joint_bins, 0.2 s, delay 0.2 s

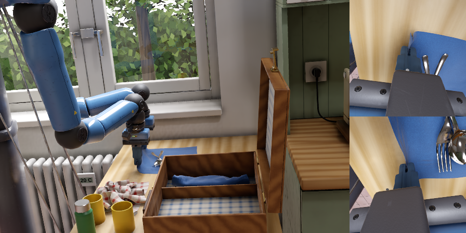R joints -45 3 94 3 -99 -25, 336 53 35, -5 2 -100, 94 -34 -6, 2. L joints 0 -6 104 -1 -101 70, 386 219 33, -6 2 -100, 94 -34 -6, 2. Torso joints 770. Base. Camera 158 -1517 659, 20 94 -28, 97 -24 -10

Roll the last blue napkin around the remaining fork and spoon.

135 131 129 133 122 123 0 125 135 126 127 119 130 13 128 128 128 128
